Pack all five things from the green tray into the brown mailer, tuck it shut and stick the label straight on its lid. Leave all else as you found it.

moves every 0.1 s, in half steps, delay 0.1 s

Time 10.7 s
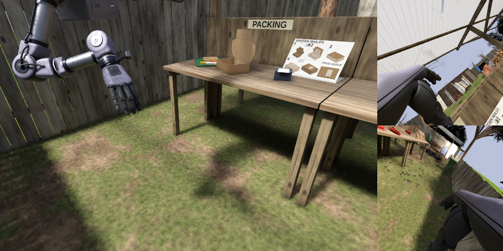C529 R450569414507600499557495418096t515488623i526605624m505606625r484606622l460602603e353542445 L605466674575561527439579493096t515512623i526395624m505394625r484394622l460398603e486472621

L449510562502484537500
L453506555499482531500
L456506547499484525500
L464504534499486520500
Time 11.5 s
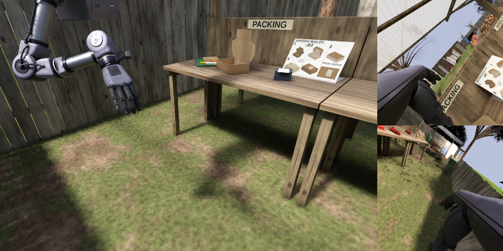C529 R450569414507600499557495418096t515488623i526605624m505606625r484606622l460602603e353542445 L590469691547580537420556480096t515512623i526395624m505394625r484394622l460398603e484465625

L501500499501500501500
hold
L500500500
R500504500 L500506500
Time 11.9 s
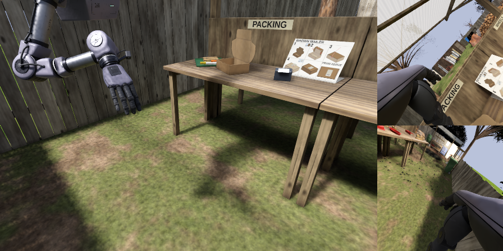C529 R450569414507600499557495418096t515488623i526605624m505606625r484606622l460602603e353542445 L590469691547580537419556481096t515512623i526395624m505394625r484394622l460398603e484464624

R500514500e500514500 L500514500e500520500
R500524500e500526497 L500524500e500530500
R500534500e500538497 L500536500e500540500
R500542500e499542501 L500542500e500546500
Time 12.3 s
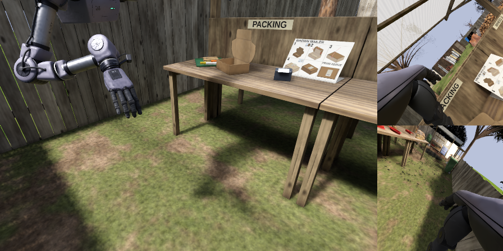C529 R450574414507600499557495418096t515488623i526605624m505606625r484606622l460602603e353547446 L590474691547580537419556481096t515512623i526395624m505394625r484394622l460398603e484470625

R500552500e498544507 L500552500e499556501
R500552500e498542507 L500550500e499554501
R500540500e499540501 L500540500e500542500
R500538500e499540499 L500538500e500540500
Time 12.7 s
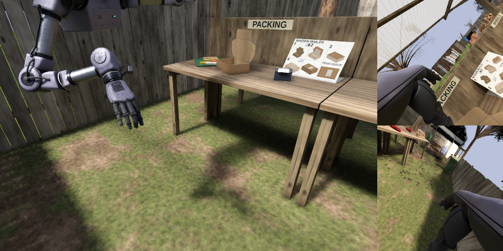C529 R450584414507600499557495418096t515488623i526605624m505606625r484606622l460602603e353556447 L590484691547580537419556481096t515512623i526395624m505394625r484394622l460398603e484481625

R500538500e499540499 L500540500e500540500
R500544500e499542501 L500544500e500544500
R500540500e500542500 L500538500e500540500
R500540500e500542500 L500540500e500542500
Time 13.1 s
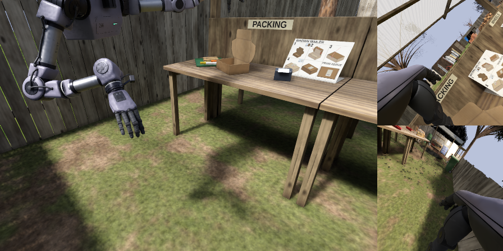C529 R450593414507600499557495418096t515488623i526605624m505606625r484606622l460602603e353565447 L590493691547580537419556481096t515512623i526395624m505394625r484394622l460398603e484489625

R500538500e501542499 L500540500e500540500
R500542500e500542500 L500542500e500542500
R500542500e500540500 L500540500e500542500
R500540500e500540500 L500540500e500542500
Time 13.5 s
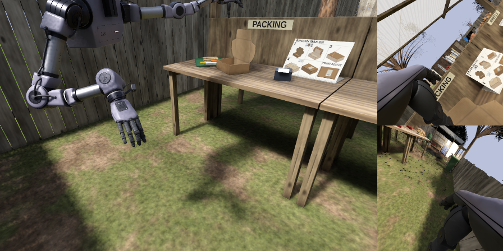C529 R450602414507600499557495418096t515488623i526605624m505606625r484606622l460602603e353574447 L590502691547580537419556481096t515512623i526395624m505394625r484394622l460398603e484499625

R500540500e500540500 L500540500e500540500
R500538500e500540500 L500538500e500538500
R500538500e500540500 L500538500e500538500
R500540500e500542500 L500542500e500542500
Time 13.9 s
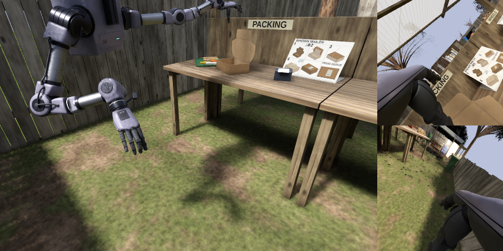C529 R450610414507600499557495418096t515488623i526605624m505606625r484606622l460602603e353583447 L590511691547580537419556481096t515512623i526395624m505394625r484394622l460398603e484507625

R500540500e500542500 L500542500e500542500
R500538500e500540497 L500538500e500538500
R500532500e502540493 L501532501e501530499
R500522500e502530493 L500520500e500518497
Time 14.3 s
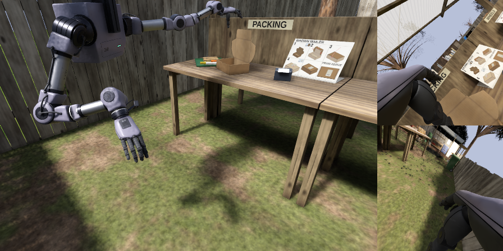C529 R450618414507600499557495418096t515488623i526605624m505606625r484606622l460602603e353591446 L590519691547580537419556481096t515512623i526395624m505394625r484394622l460398603e484515625

R500510500e502516496 L500508500
hold
hold
hold
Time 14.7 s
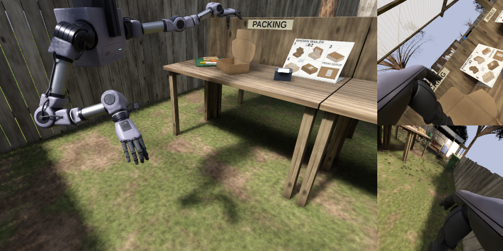C529 R450619414507600499557495418096t515488623i526605624m505606625r484606622l460602603e353593445 L590520691547580537419556481096t515512623i526395624m505394625r484394622l460398603e484515625

R500506500 L500506500
R500514500e500512500 L500514500e500518500
R500526500e499526499 L500526500e500528500
R500536500e500538497 L500536500e500538500
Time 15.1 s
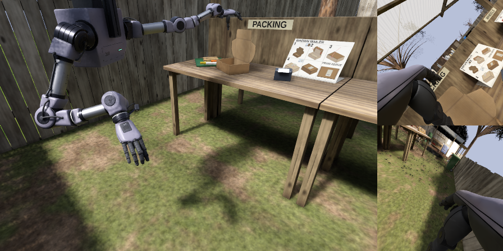C529 R450623414507600499557495418096t515488623i526605624m505606625r484606622l460602603e353596446 L590523691547580537419556481096t515512623i526395624m505394625r484394622l460398603e484519625

R500542500e500542500 L500542500e500546500
R500552500e498544507 L500552500e499556501
R500552500e498544507 L500552500e499556501
R499546501e500542503 L500544500e500546500
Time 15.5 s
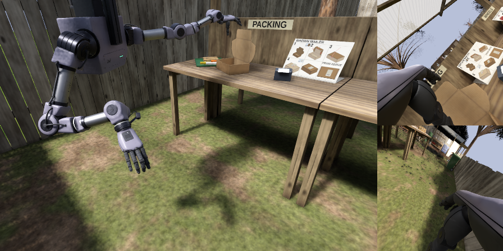C529 R450633414507600499557495418096t515488623i526605624m505606625r484606622l460602603e353605446 L590533691547580537419556481096t515512623i526395624m505394625r484394622l460398603e484530625

R500540500e500542500 L500540500e500540500
R500542500e500542500 L501542501e500544500
R500542500e500542500 L500544500e500546500
R500540500e500540500 L500540500e500540500
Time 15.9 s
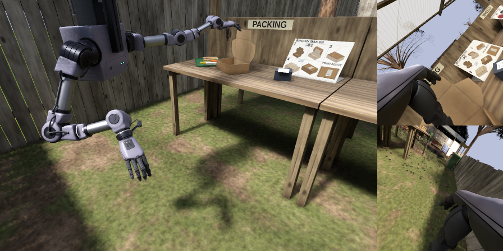C529 R450642414507600499557495418096t515488623i526605624m505606625r484606622l460602603e353614447 L590542691547580537419556481096t515512623i526395624m505394625r484394622l460398603e484539625

R500542500e500540500 L500542500e500542500
R500538500e501540499 L501538499e500540500
R500540500e500542500 L500540500e500542500
R500542500e500542500 L500542500e500542500
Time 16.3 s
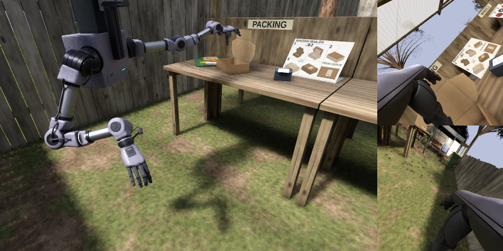C529 R450651414507600499557495418096t515488623i526605624m505606625r484606622l460602603e353623447 L590551691547580537419556481096t515512623i526395624m505394625r484394622l460398603e484548625

R500542500e500542500 L500542500e500542500
R500540500e500542497 L500540500e500540500
R500542500e500542500 L500542500e500544500
R500542500e500542500 L500542500e500544500
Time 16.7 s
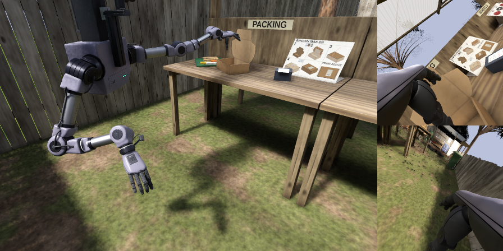C529 R450660414507600499557495418096t515488623i526605624m505606625r484606622l460602603e353632446 L590560691547580537419556481096t515512623i526395624m505394625r484394622l460398603e484557625

R500542500e500542500 L501542501e500542500
R500542500e500542500 L501542501e500540500
R500536500e500540497 L500536500e500538500
R500528500e502540490 L500528500500500500500e501528499
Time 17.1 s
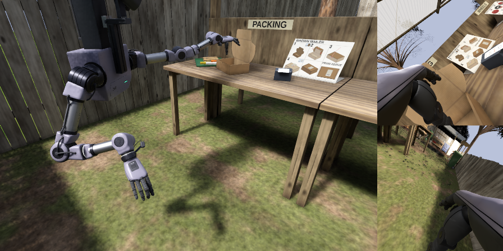C529 R450669414507600499557495418096t515488623i526605624m505606625r484606622l460602603e353641446 L590569691547580537419556481096t515512623i526395624m505394625r484394622l460398603e484565625

R500516500e502524493 L500514500
hold
hold
hold
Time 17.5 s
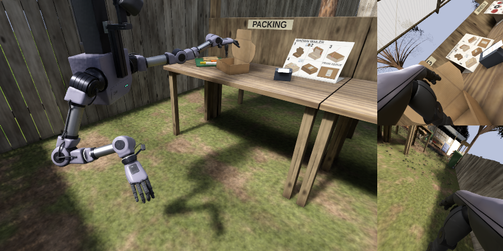C529 R450670414507600499557495418096t515488623i526605624m505606625r484606622l460602603e353644445 L590571691547580537419556481096t515512623i526395624m505394625r484394622l460398603e484567625

L500504500
hold
hold
Lr500504501
Lr502523499l503512505
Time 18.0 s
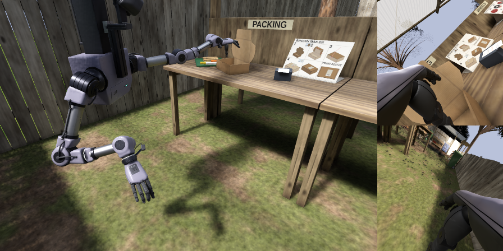C529 R450671414507600499557495418096t515488623i526605624m505606625r484606622l460602603e353644445 L590571691547580537419556481096t515512623i526395624m505394625r484394622l460398603e484567625

Lr505557480l509543503
Lr504558455l512561479
Lr502535451l509546455
Ll503518457
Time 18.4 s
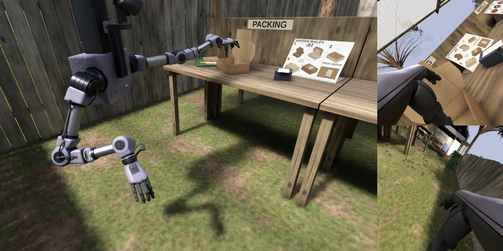C529 R450671414507600499557495418096t515488623i526605624m505606625r484606622l460602603e353644445 L590571691547580537419556481096t515512623i526395624m505394625r489457589l472455594e484567625

hold
Lr500500494l500500493
L499506501t500498501i500502501m500502500l500500498
L494522511t500494501i499505501m500506500
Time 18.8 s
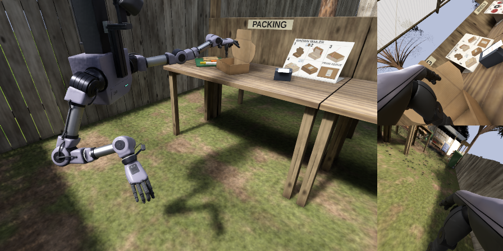C529 R450671414507600499557495418096t515488623i526605624m505606625r484606622l460602603e353644446 L590571691547580537419556481096t515512623i526395624m505394625r489460567l473463560e484568625

L488542519500498500500t500492501i499508501m500509500
L479564528t500490501i499510500m500510500
L475572529499498499500t500490500i499510500m500510500
L477558522t500490500i499510500m500511500
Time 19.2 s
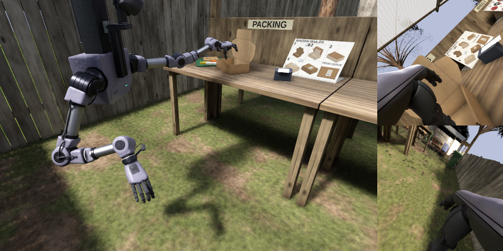C529 R450671414507600499557495418096t515488623i526605624m505606625r484606622l460602603e353644445 L587582695546580538420556480081t515502625i525406626m505405625r489460566l473462560e480581630

L484540515500500500500t500490500i499510500m500511500
L493518507t500489500i499510500m500511500
Lt500489500i499510500m500511500
Lt500490500i499510500m500511500
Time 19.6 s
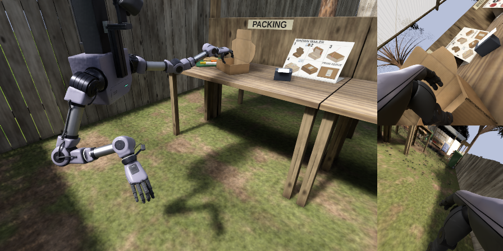C529 R450671414507600499557495418096t515488623i526605624m505606625r484606622l460602603e353644445 L584589698547580538420556479054t515488625i524419626m505419625r489460566l473462560e478586632

Lt500491500i500505500m500505500
Lt500497500i500505500m500504500
Lt500497500
L500502500t500497499i500504499m500503499l500500499
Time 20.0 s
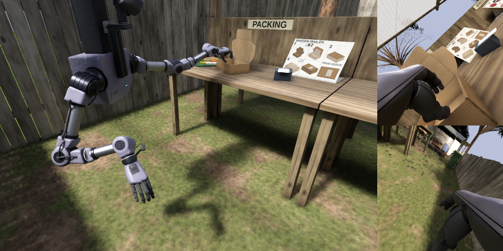C529 R450671414507600499557495418096t515488623i526605624m505606625r484606622l460602603e353644446 L584589698546580537420556479037t515479625i523428626m505428625r489460566l473462560e478586632

Lt499500500i500501500m500501500
Lt499500500i500499500
Li500499500
Lt500499500l500500501
hold
L496514504
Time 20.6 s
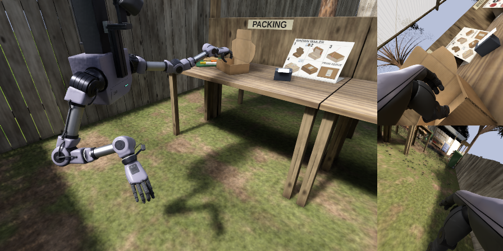C529 R450671414507600499557495418096t515488623i526605624m505606625r484606622l460602603e353644446 L584589698546580537420556479034t515478624i523429625m505429625r489460566l473463560e478586632

L493534510
L491548511500502500500
L493550510
L496546507
